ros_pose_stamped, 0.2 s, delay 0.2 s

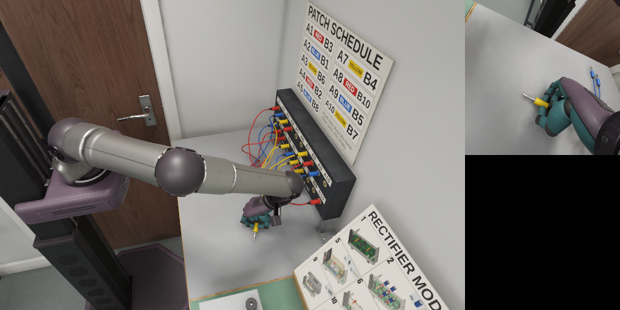R 530 -142 -1, 13 -9 -99, -88 46 -15, 0, tips 18 36 105, 18 58 107, 7 43 70, -10 40 62, -21 40 56. Base. Camera 346 -642 836, 15 71 -69, 98 -22 -1
pose: {position: {x: 0.5300, y: -0.1415, z: -0.0012}, orientation: {x: -0.517, y: 0.853, z: -0.070, w: 0.031}}
gripper: {position: 0.0001}
thumb: {thumb_x: 0.0178, thumb_y: 0.0357, thumb_z: 0.1049}
index: {index_x: 0.0185, index_y: 0.0582, index_z: 0.1066}
middle: {middle_x: 0.0068, middle_y: 0.0434, middle_z: 0.0697}
ring: {ring_x: -0.0096, ring_y: 0.0399, ring_z: 0.0621}
little: {little_x: -0.0209, little_y: 0.0399, little_z: 0.0558}
base: {forward: 0.0000, left: 0.0000, turn_left: 0.000}

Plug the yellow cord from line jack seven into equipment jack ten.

pose: {position: {x: 0.5211, y: -0.1356, z: 0.0709}, orientation: {x: -0.516, y: 0.853, z: -0.070, w: 0.031}}
gripper: {position: 0.0000}
thumb: {thumb_x: 0.0197, thumb_y: 0.0501, thumb_z: 0.0969}
index: {index_x: 0.0215, index_y: 0.0441, index_z: 0.0985}
middle: {middle_x: 0.0068, middle_y: 0.0434, middle_z: 0.0657}
ring: {ring_x: -0.0095, ring_y: 0.0399, ring_z: 0.0582}
little: {little_x: -0.0209, little_y: 0.0402, little_z: 0.0531}
